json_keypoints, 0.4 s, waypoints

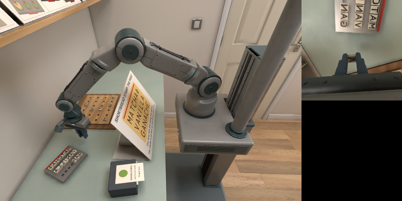R 650 142 81, 0 0 -100, 97 -23 0, 19. Base. Camera 265 620 710, 6 -77 -64, -100 -5 -3
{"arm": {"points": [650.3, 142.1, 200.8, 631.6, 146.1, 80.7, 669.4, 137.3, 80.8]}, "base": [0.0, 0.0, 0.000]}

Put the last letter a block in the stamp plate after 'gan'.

{"arm": {"points": [665.6, 233.3, 190.8, 651.9, 237.2, 70.8, 679.3, 228.1, 70.8]}, "base": [0.7, 0.0, -0.001]}
